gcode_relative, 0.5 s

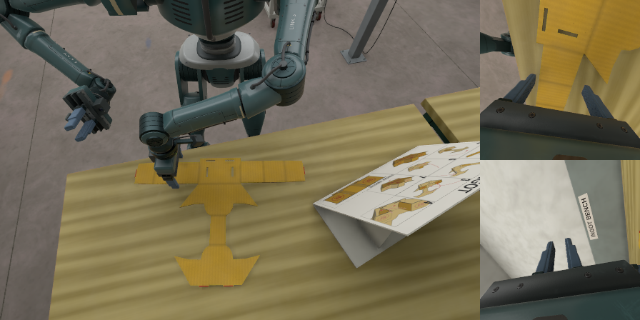R 409 -302 1033, 93 15 35, 31 23 -92, 21. L 419 -121 837, 1 -1 -100, 100 -1 1, 91. Base. Camera 723 74 1469, -46 -1 -89, 2 100 -2

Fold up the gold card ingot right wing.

T1 G91 G1 X-11.7 Y8.4 Z-4.9 A12.7 B-0.1 C5.7 S21.3
T2 G91 G1 X-5.7 Y5.8 Z-16.5 A0.1 B0.0 C-0.5 S91.0
